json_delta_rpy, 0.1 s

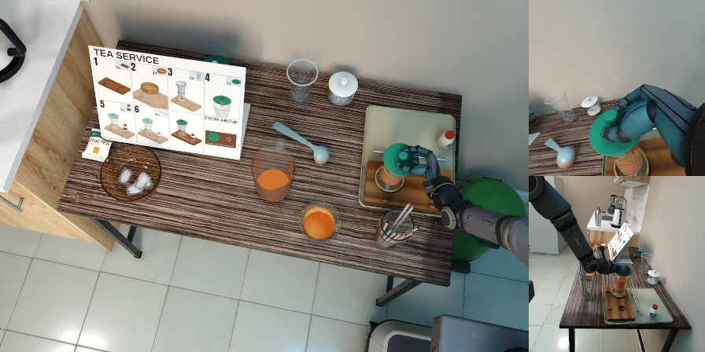R 545 318 182, 30 82 -49, 94 -34 1, 20, tips 13 17 105, 13 61 105, 6 37 62. Base. Camera -28 551 1363, 36 8 -93, 20 -98 -1

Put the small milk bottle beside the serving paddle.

{"arm": {"position": {"x": -1.1, "y": -3.7, "z": 2.1}}}
